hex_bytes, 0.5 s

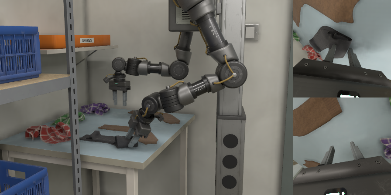R -145 354 1765, 0 100 0, -83 0 56, 50. L -73 424 1339, -47 81 35, 25 50 -83, 38. Base. Camera 1236, 0 18 98, 100 1 0

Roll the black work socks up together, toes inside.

8008008008008008008B18077F784A800800800A76800800800
